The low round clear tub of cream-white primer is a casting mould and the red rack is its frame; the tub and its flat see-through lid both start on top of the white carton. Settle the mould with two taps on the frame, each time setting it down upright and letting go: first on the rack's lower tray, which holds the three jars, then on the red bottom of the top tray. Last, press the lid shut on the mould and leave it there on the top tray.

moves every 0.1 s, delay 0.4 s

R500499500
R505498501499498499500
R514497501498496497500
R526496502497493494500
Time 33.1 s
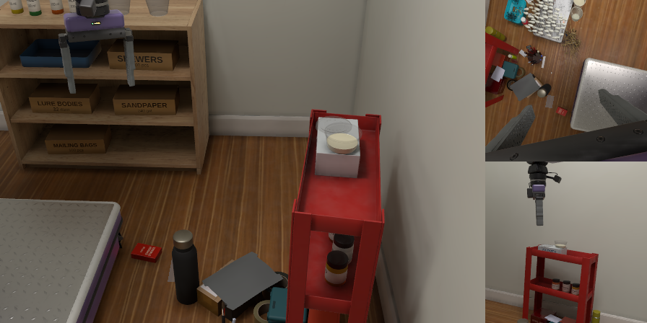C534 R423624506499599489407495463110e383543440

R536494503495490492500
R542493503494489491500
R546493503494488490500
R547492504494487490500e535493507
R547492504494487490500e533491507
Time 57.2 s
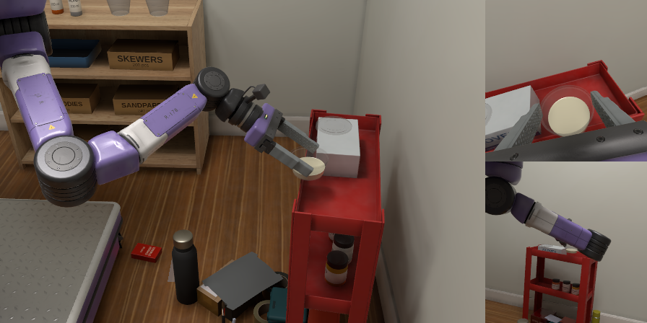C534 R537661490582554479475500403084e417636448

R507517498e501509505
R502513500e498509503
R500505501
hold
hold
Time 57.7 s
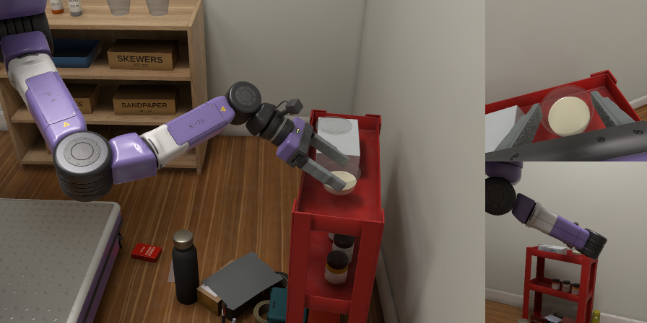C534 R551667483582553479475500403084e424636452

hold
R499504500
R499510500
R500510500
R500508500500499500500
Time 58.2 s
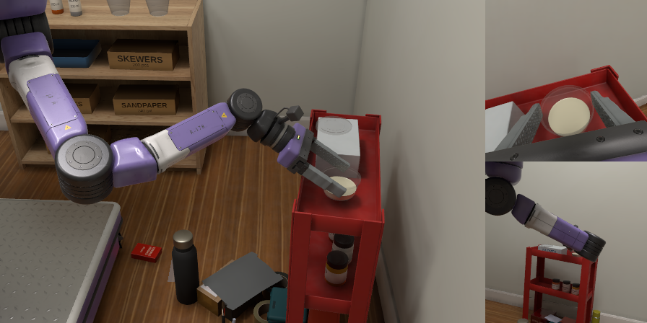C534 R552670484582553479475500403084e424639453

R499507500
R499505500
hold
hold
R500500501500500500526
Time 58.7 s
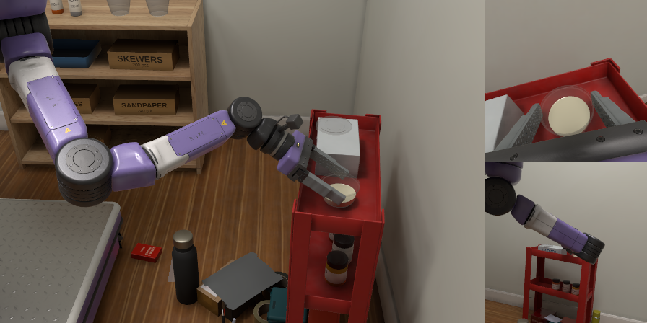C534 R551675483582553479476500403084e423641454

hold
hold
R500499500
hold
hold
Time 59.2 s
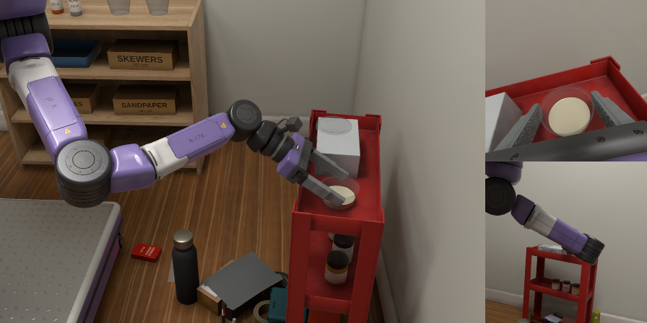C534 R551676483582553479476500403084e422642454

R499497500
R498489501
R496480501
R494471501e500489494
R493465503e501486494
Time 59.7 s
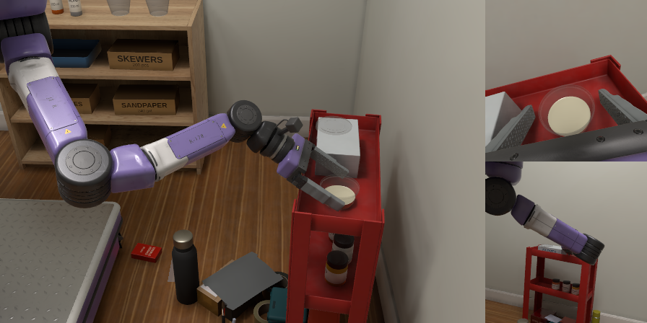C534 R551676483582553479476500403110e422642454

R493465507500500502500e506480494
R494467512500499503500e510486500
R496476523501497506500e516494508
R499486532501496510500e524498516
R502494540501495512500e532497523
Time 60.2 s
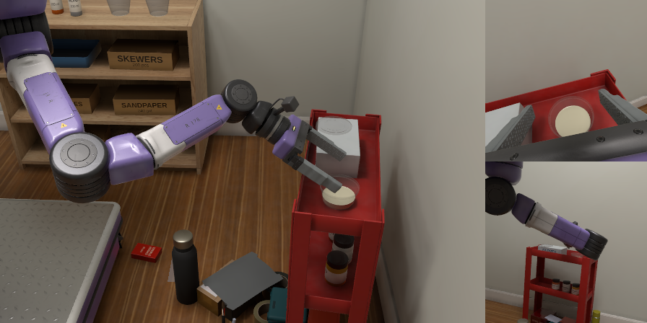C534 R549663485582553479476500403110e422637451

R502499546501494514500e535488524
R503500548501494514500e536490529
R503500549502494515500e536494535
R502500549502494515500e535487535
R502499547501494514500e532482534
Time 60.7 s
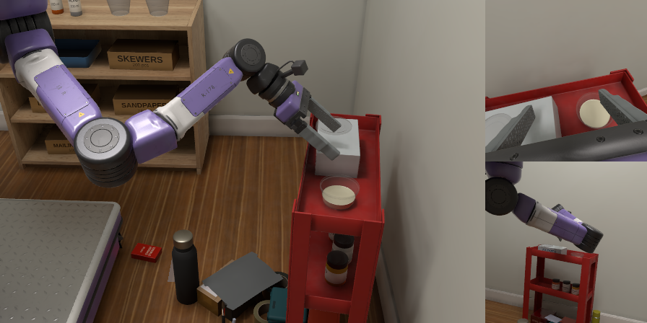C534 R548655501573567486483498401110e433632457

R502499543501495513500e527484533
R501499538501495512500
R501498528501496508500
R500499518501498505500
R500499509
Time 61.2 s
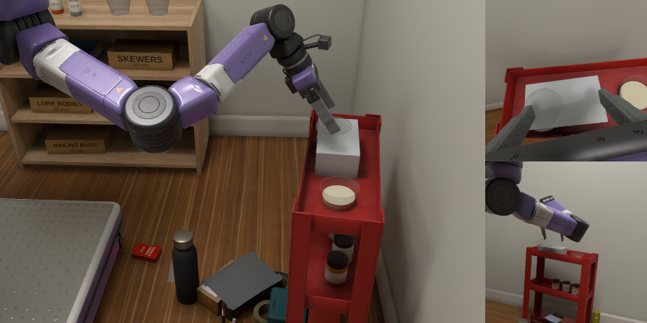C534 R550655528552585496495498400110e453625474

hold
R500498499500500500500
hold
R500500500
R504508499
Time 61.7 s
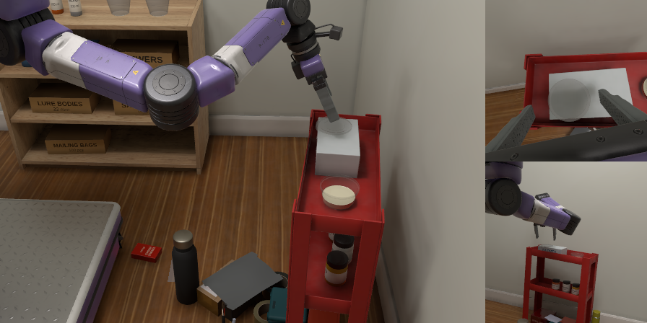C534 R551655539542591500500500400110e462619486

R508516498
R509520498
R508519499
R506514500
R504508501e500507504
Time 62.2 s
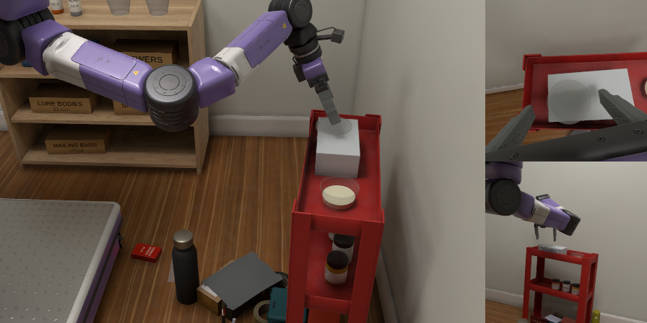C534 R552658539542591500500500400110e462620486

hold
R500499500
hold
hold
R500499499500500500496
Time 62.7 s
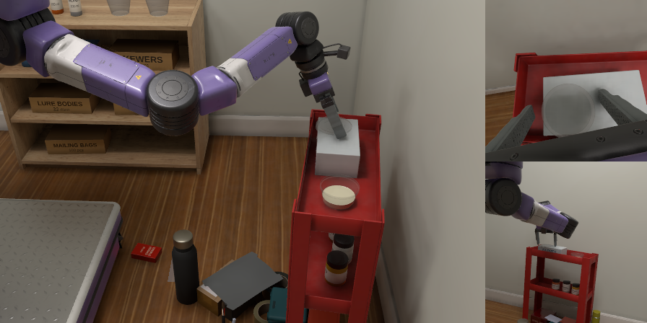C534 R556667539542591500500500400110e462623488

hold
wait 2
R499499501500499500496
hold
R499498500501500500496
R500498500
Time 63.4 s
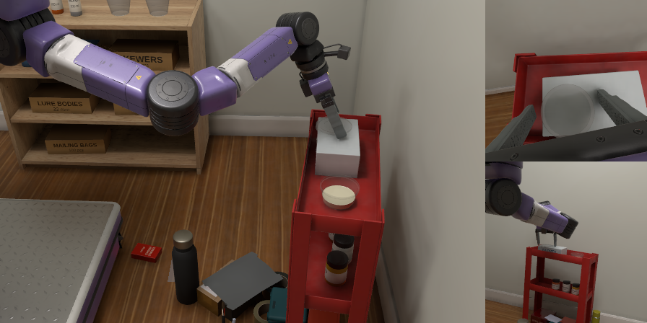C534 R556667538542591499500499400106e462624488

R500498500500500500496
hold
R500499500500500500496
hold
R499499500500500500496
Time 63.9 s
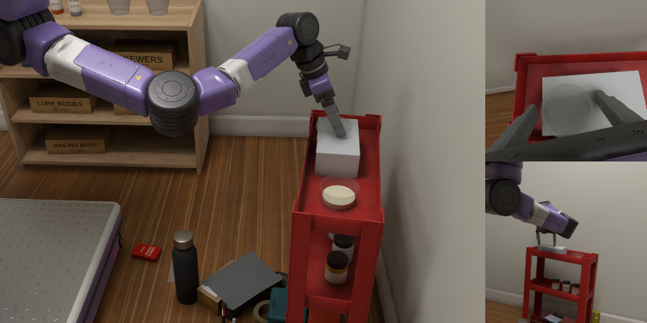C534 R556666538542591500500500400094e462624488

hold
R500499500500500500496
hold
hold
hold
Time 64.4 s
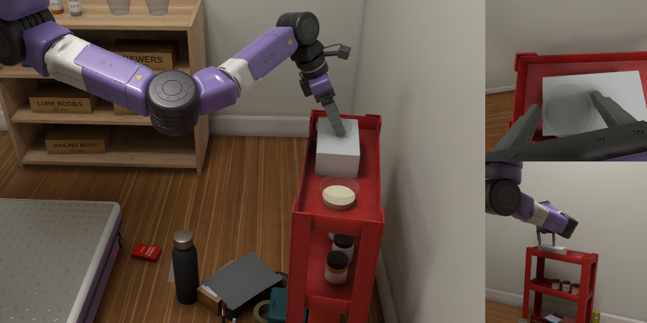C534 R556667538541591500500500400088e462624488

R499490498
R499483494500501499500
R499484484500502499500
R498491474500504500500
R497496463501505500500e491502482
R497498456500505500500e487505479
R497499453500506500500e486504478
R496499452500507500500e487502479
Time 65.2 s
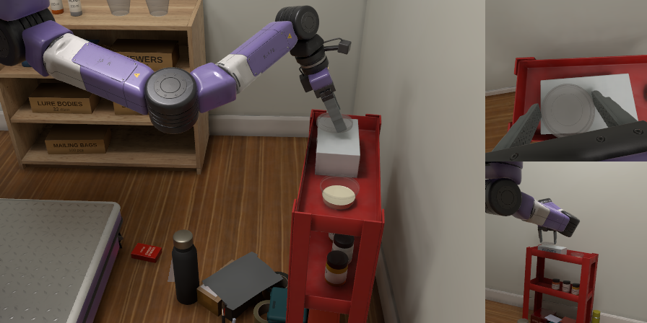C534 R556662535542591499499500400088e461621486

R496499451500507500500e486501479
R497499452499506500500e486500481
R497499453499506500500e487500483
R497499456500506500500e487500484
R497504465500505500500e489503488
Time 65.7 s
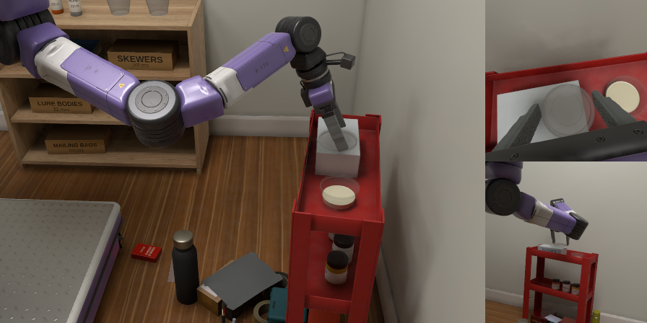C534 R554661511542591495488500401088e454623474

R498508476500503500500
R499513487500502500500
R499514495
R499509499
hold
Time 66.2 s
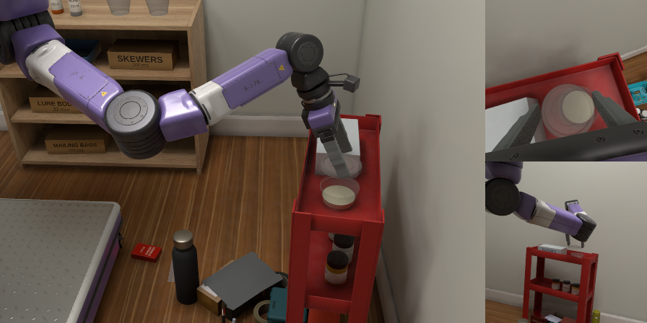C534 R552662487541591490477500403088e447623466

hold
hold
hold
hold
hold
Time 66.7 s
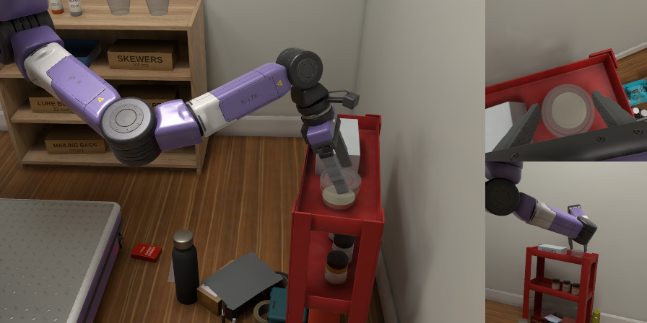C534 R551668483541591490475500403088e445626465

R500498502
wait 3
R499503500
R499508500
R499509500
R500506500
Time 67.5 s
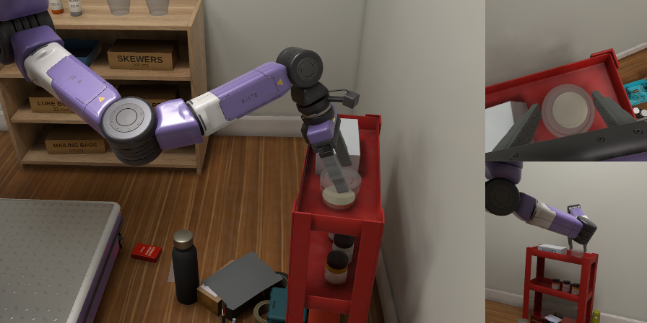C534 R552668484541591490475500403088e445626465

R500502500
hold
hold
R499500500500500500515
hold
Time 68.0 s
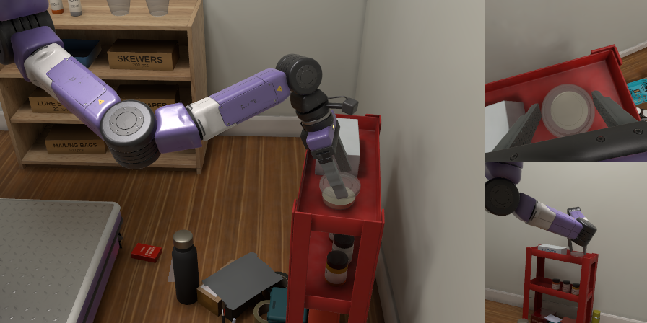C534 R552672483541591490475500403088e445628465

hold
hold
hold
hold
R500496501
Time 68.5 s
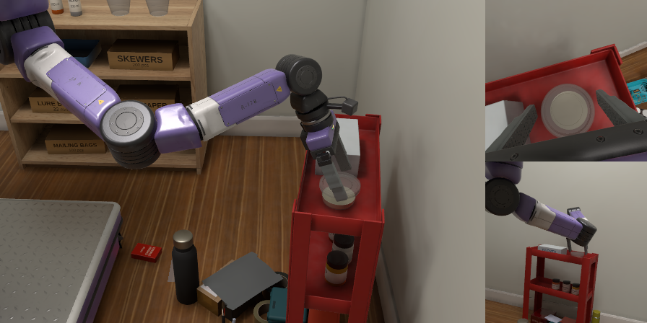C534 R551672483541591490475500403103e445628465

R500492501
R500489500
R500490500
R500492500
hold
R500498500
hold
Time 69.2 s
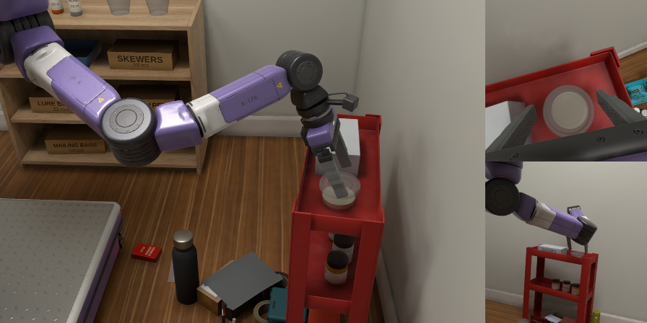C534 R552669483541591490475500403103e445626465

hold
hold
hold
R499499499
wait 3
R500498500500500500460
R500498500500500500460e500504502
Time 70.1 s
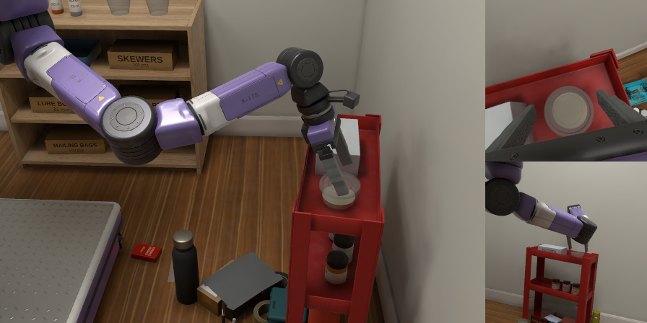C534 R552668483541591490475500403103e445625465

R500498500500500500460e500504502
R499499501500500500460e499501500
R499498500500500499460
R500499500500500500460
hold
hold
